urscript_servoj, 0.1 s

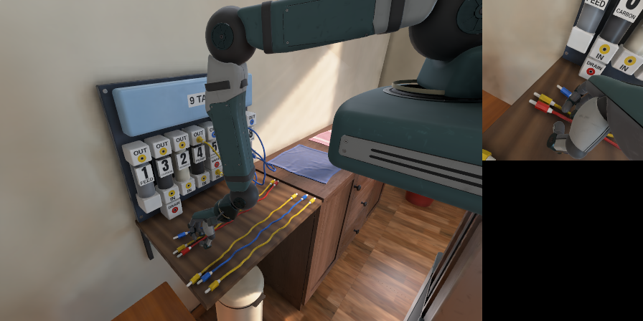R joints -26 86 103 -50 33, 464 231 23, -1 36 -93, 100 0 0, 11, tips 17 29 106, 17 65 108, 7 44 74. Torso joints 920. Camera 13 476 550, 64 -62 -45, -70 -71 -2
servoj([-0.4533, 1.5038, 1.7903, -0.8795, 0.5749])
rq_move(227)
set_thumb([0.017, 0.029, 0.106])
set_index([0.017, 0.065, 0.108])
set_middle([0.007, 0.044, 0.074])
set_torso([0.920])

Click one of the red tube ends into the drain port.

servoj([-0.4587, 1.5046, 1.7829, -0.8753, 0.5812])
set_thumb([0.017, 0.028, 0.106])
set_middle([0.006, 0.044, 0.074])
